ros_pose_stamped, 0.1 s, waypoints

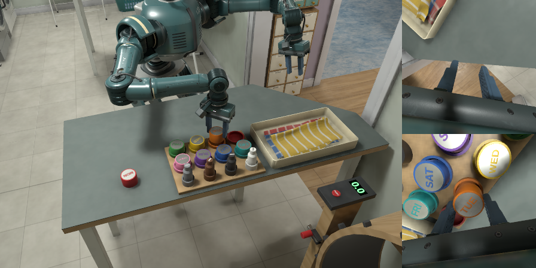R 479 -251 69, 0 -1 -100, -97 -23 0, 50. L 544 159 144, 24 -1 -97, -97 5 -25, 39. Base. Camera 1006 -916 822, -50 55 -67, 75 66 -2
right_pose: {position: {x: 0.4794, y: -0.2515, z: 0.0689}, orientation: {x: 0.784, y: -0.620, z: 0.004, w: 0.002}}
right_gripper: {position: 0.0498}
left_pose: {position: {x: 0.5439, y: 0.1586, z: 0.1440}, orientation: {x: -0.683, y: 0.720, z: -0.090, w: 0.085}}
left_gripper: {position: 0.0389}
base: {forward: 0.0000, left: 0.0000, turn_left: 0.000}

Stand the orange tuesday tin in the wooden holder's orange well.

right_pose: {position: {x: 0.4801, y: -0.2516, z: 0.0664}, orientation: {x: 0.785, y: -0.620, z: 0.002, w: 0.005}}
right_gripper: {position: 0.0446}
left_pose: {position: {x: 0.5440, y: 0.1585, z: 0.1441}, orientation: {x: -0.683, y: 0.720, z: -0.090, w: 0.085}}
base: {forward: 0.0000, left: 0.0001, turn_left: 0.000}
